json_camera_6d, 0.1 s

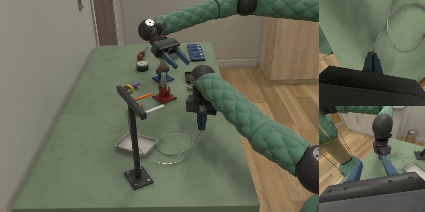R 82 -165 1324, 61 70 -38, -73 31 -61, 56. L 159 76 1286, 5 83 55, -95 -14 29, 3. Camera 775, -5 -86 -50
{"right": {"position": [0.082, -0.165, 1.324], "rotation": [0.306, -0.647, -0.699, -0.734, 0.307, -0.606], "gripper": 0.056}, "left": {"position": [0.159, 0.076, 1.286], "rotation": [-0.314, 0.541, -0.780, -0.948, -0.135, 0.288], "gripper": 0.003}}

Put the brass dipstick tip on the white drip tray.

{"right": {"position": [0.083, -0.165, 1.324], "rotation": [0.306, -0.646, -0.699, -0.734, 0.307, -0.605], "gripper": 0.056}, "left": {"position": [0.150, 0.037, 1.268], "rotation": [-0.183, 0.554, -0.812, -0.983, -0.119, 0.140], "gripper": 0.000}}
